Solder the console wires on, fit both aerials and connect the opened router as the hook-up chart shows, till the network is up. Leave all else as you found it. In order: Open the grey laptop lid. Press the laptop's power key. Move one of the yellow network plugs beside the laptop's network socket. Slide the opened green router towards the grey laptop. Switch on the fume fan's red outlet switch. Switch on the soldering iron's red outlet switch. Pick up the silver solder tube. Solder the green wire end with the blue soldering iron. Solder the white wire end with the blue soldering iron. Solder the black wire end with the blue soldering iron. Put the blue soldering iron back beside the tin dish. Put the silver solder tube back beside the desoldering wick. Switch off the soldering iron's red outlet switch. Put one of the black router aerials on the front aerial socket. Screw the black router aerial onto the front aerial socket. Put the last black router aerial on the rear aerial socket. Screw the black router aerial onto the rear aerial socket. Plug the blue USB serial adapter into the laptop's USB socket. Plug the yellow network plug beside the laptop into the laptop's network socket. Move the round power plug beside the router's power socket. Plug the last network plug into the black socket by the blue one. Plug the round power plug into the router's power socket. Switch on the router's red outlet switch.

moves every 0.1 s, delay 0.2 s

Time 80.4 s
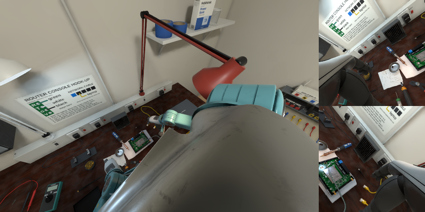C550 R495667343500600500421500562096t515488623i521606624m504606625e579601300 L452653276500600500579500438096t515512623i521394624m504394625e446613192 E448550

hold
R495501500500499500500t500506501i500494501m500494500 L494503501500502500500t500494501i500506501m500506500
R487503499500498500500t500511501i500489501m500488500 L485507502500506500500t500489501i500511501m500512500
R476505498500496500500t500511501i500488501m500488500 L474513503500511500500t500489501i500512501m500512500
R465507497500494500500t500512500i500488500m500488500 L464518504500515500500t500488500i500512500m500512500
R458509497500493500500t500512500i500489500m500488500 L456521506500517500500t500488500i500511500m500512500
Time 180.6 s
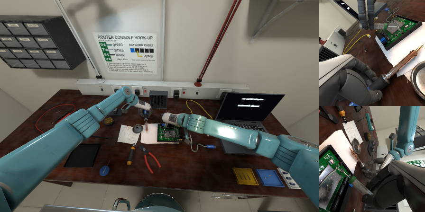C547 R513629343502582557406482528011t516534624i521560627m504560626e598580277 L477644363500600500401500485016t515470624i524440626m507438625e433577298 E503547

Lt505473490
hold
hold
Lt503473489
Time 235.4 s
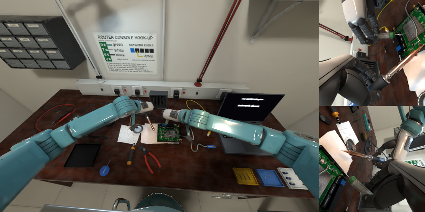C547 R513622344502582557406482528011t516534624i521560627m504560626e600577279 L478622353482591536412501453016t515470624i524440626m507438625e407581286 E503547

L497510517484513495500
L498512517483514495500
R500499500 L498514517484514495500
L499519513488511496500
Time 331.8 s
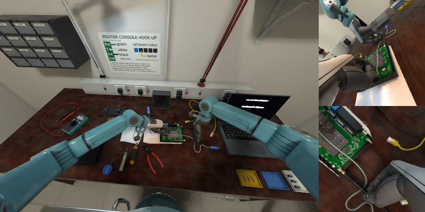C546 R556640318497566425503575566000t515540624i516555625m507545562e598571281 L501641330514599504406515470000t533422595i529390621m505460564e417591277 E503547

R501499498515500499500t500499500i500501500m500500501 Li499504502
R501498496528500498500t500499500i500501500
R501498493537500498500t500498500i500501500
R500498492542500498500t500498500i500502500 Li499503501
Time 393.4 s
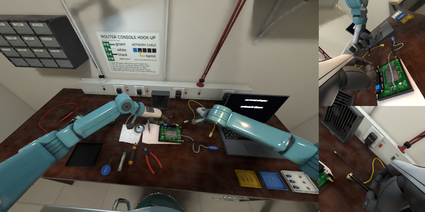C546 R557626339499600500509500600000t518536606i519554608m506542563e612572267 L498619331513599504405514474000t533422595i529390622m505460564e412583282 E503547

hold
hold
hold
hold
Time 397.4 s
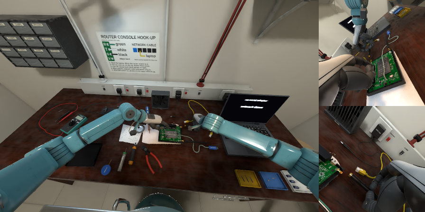C547 R555641338499600500509500600000t518536606i519554608m506542563e607579265 L499634331513599503405514474000t533422595i529390622m505460564e415588278 E503547

L500511500
L500508500
L500504500
hold
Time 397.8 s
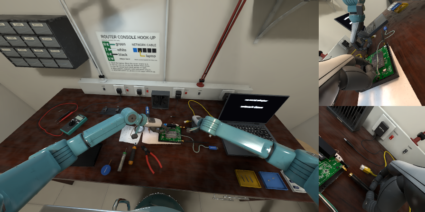C547 R555643339499600500509500600000t518536606i519554608m506542563e607580265 L499640331514599504405514474000t533422595i529390621m505460564e416590277 E503547

hold
hold
hold
Li500500499
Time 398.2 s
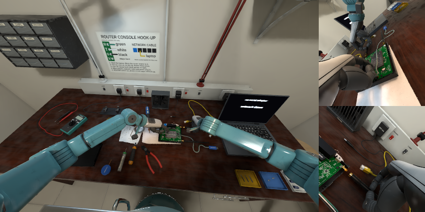C546 R555643339499600500509500600000t518536606i519554608m506542563e607580265 L499641331514599504405515474000t533422595i529389621m505460564e416590277 E503547

hold
Li500501500
hold
Li500502501
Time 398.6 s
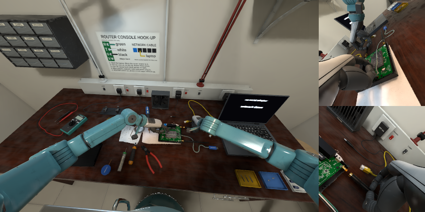C546 R555643339499600500509500600000t518536606i519554608m506542563e607580265 L499641331514599504405515474000t533422595i529389620m505460564e416590277 E503547

hold
Li500502501
hold
Li500502501
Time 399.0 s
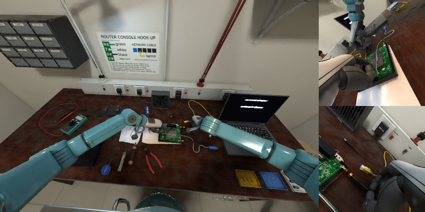C546 R555643339499600500509500600000t518536606i519554608m506542563e607580265 L499641331514599504405515474000t533422595i529389621m505460564e416590277 E503547

Li500503501
hold
hold
hold
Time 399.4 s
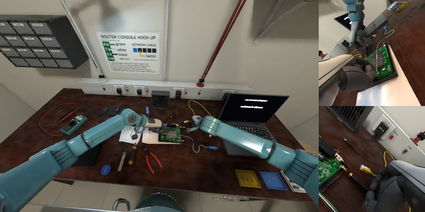C546 R555643339499600500509500600000t518536606i519554608m506542563e607580265 L499641331514599504405515473000t533422595i529390621m505460564e416590277 E503547

hold
R498500500500499502500
R496500501500498503500
R497500501 Li500502501
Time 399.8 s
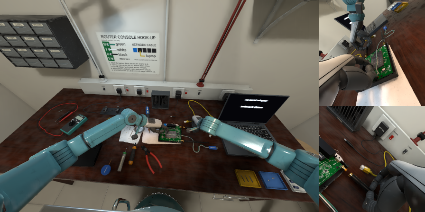C546 R555643339499600500508500600000t518536606i519554608m506542563e607580265 L499641331514599504405515473000t533422595i529390621m505460564e416590277 E503547

R498500501500499501500
R498500500500500501500
hold
R498500499
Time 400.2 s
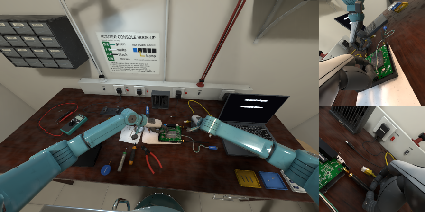C546 R553643339496600500506500600000t518536606i519554608m506542563e607580265 L499641331514599504405515473000t533422595i529390621m505460564e416590277 E503547

R498500500
R498501500 Li499503501
hold
R499501501
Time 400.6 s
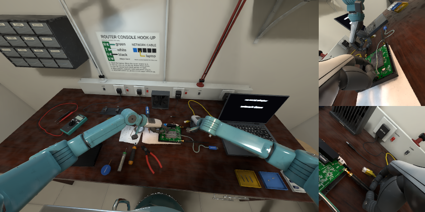C546 R553643339496600500507500600000t518536606i519554608m506542563e607580265 L499641331514599504405515473000t533422595i529390621m505460564e416590277 E503547

R499500501
R498499501
Li500502501
L499502500
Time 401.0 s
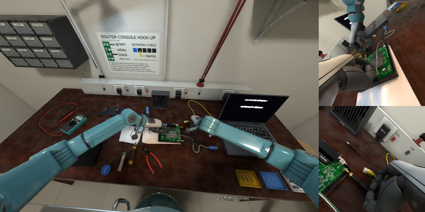C546 R552643339496600500507500600000t518536606i519554608m506542563e606580266 L499641331514599504405515474000t533422595i528390621m505460564e416590277 E503547

R498499500
hold
R499501500
Li500502501
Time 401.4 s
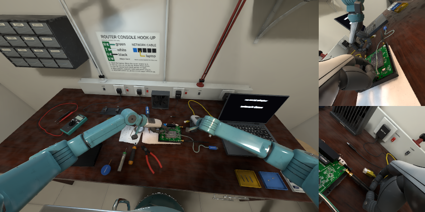C546 R551643339496600500507500600000t518536606i519554608m506542563e606581266 L499641331514599504405515474000t533422595i529390621m505460564e416590277 E503547

hold
hold
hold
hold
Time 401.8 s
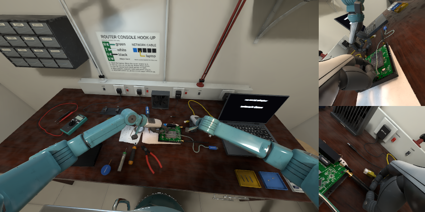C546 R551643339496600500507500600000t518536606i519554608m506542563e606581266 L499641331514599504405515474000t533422595i529390622m505460564e416590277 E503547

hold
hold
hold
hold
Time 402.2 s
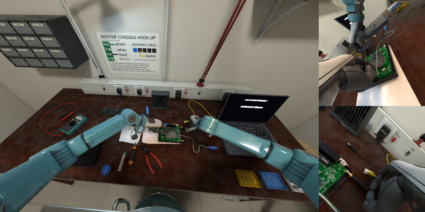C546 R551643339496600500507500600000t518536606i519554608m506542563e606581266 L499641331515599504405515474000t533422595i529390622m505460564e416590277 E503547

Li501502501
hold
hold
Li500501500
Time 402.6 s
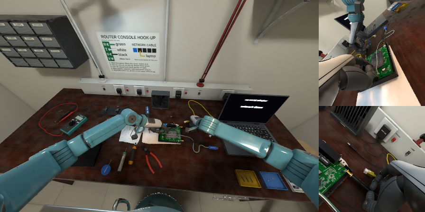C546 R552643339496600500507500600000t518536606i519554608m506542563e606581266 L499641331515599504405515474000t533422595i529390622m505460564e416590277 E503547

Li500502500
hold
hold
hold
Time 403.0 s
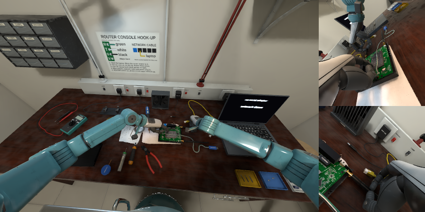C546 R552643339496600500507500600000t518536606i519554608m506542563e606581266 L499641331514599504405515473000t533422595i529390621m505460564e416590277 E503547

Li499502501
hold
hold
Li500503501
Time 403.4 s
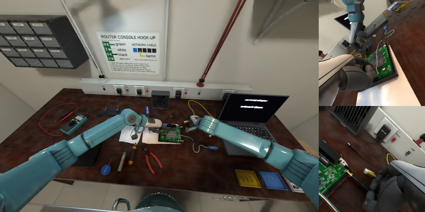C546 R552643339496600500507500600000t518536606i519554608m506542563e606581266 L499641331514599504405515473000t533422595i529390621m505460564e416590277 E503547

hold
hold
hold
hold
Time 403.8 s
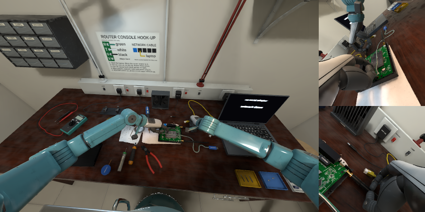C546 R551643339496600500507500600000t518536606i519554608m506542563e606581266 L499641331514599504405515474000t533422595i529390621m505460564e416590277 E503547

hold
hold
Rm500499501
Rt500501499i500499499
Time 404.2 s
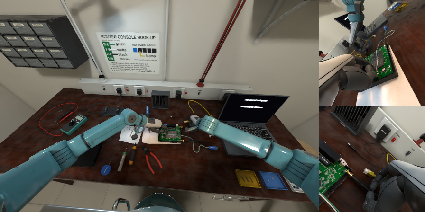C546 R551643339496600500507500600000t518536606i519554608m506542563e606581266 L499641331514599504405515473000t533422595i529390621m505460564e416590277 E503547

Rt500499500i500501500m500501500
Rm500501499
Rt500498500i500502500
Rt500497501i500502500
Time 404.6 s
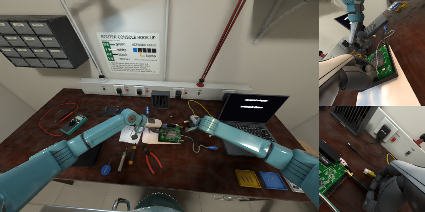C546 R551643339496600500507500600000t518535606i519555608m506541563e606581266 L499641331514599504405515473000t533422595i529390621m505460564e416590277 E503547

Rt500495501i499504500
Rt500492502i499510500m500500505
Rt500494501m500500506
Rt500498499m500501509
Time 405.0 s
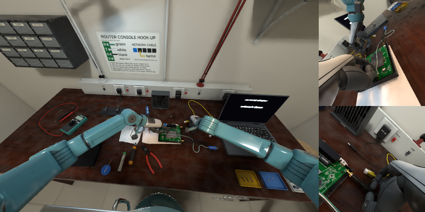C546 R551643339496600500507500600003t517531607i518558608m506542562e606581266 L499641331514599504405515473000t533422595i529390621m505460564e416590277 E503547

Rm500502507
hold
Rm500501503
R500495500
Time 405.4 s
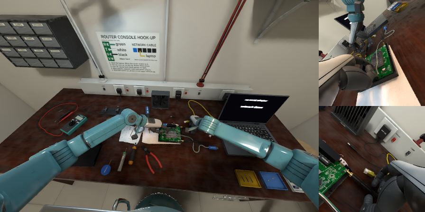C546 R551643339496600500507500600011t517528607i518566608m506543572e606581266 L499641331514599504405515473000t533422595i529390621m505460564e416590277 E503547

R500489500e504493503
R500484500 Li499502502
R500483501
R499484500
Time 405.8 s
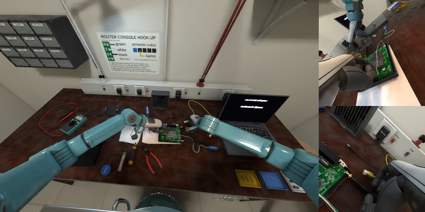C546 R552640339496600500507500600011t518528606i518566608m506543574e607579267 L499641331514599504405515473000t533422595i529390621m505460564e416590277 E503547

R500485500 Li500504501
R500490501 Li500506502
Li500505501
R500500500 Li500503500
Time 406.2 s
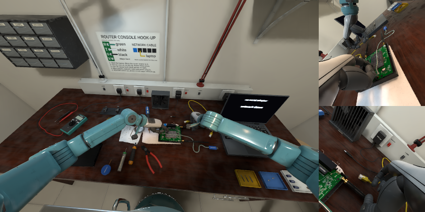C546 R551633339496600501507500600011t518528606i518566608m506543574e608577267 L499641331515599504405515474000t533422595i528391622m505460564e416590277 E503547

hold
Li500501500
hold
Rt500499501i499501501
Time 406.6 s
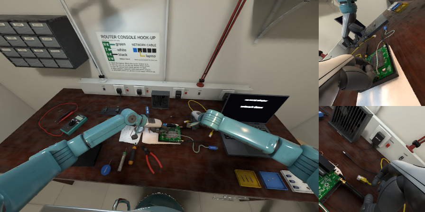C546 R551633339496600500507500600011t518528606i518566608m506543574e608577267 L499641331515599504405515474000t533422595i529391621m505460564e416590277 E503547

Rt501494508i498508510
Rt501481517i497522517 Li500502501
Rt499468516i498530514
Rt499468509i500530505
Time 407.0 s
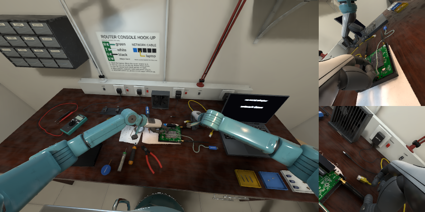C546 R551633339496600500507500600017t518525611i516571614m506543574e608577267 L499641331514599504405515473000t533422595i529390621m505460564e416590277 E503547

Rt498477501
Rt498489499
hold
Ri500501500
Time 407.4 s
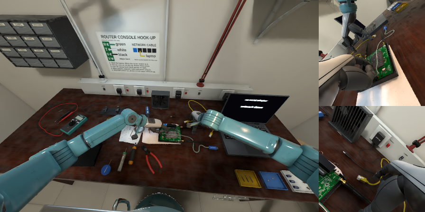C546 R551633339496600500507500600068t517491624i515604624m506543574e608577267 L499641331514599504405515473000t533422595i529390621m505460564e416590277 E503547

hold
Rt500505501i500496501
Rt500510501i500488502
Rt500515501
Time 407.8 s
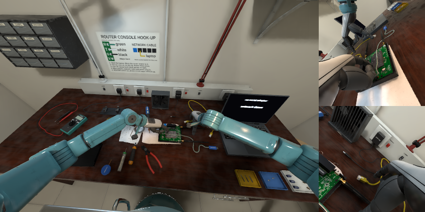C546 R551633339496600500507500600071t516488623i515606624m506543574e608577267 L499641331514599504405515473000t533422595i529390621m505460564e416590277 E503547

Rt500513500i500488500
Rt500512500i500488500
Rt500512500i500489500 Li500503501
Rt500514500i500488500
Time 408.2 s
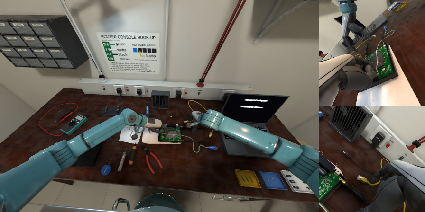C546 R551633339496600500507500600048t516504624i515591625m506543574e608577267 L499641331514599504405515473000t533422595i529390621m505460564e416590277 E503547

Rt500512500i500488500
Rt500510500i500488500
Rt500509500i500488500
Rt500508500i500488500
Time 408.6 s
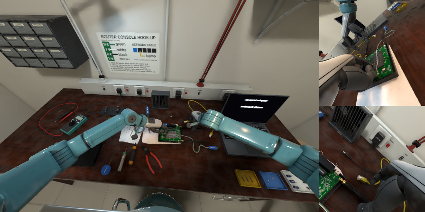C546 R551633339496600500507500600026t516518624i515576625m506543574e608577267 L499641331514599504405515473000t533422595i529390621m505460564e416590277 E503547

Rt500510500i500495500
Rt500503500i500494500
Rt500504500
Rt500505498i501493498
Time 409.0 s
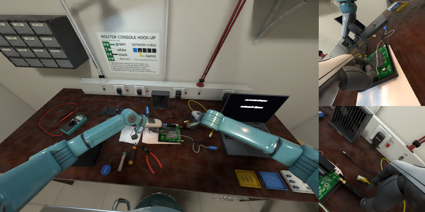C546 R551633339496600500507500600011t516528625i516565626m506543574e608577267 L499641331514599504405515473000t533422595i529390621m505460564e416590277 E503547

Rt499500500i500499500
Rt500503499i500496499
R502501499502500499500t501512497i502488496m500500498 Li500502501
R504502498506500498500t500499500i500501500m500500499
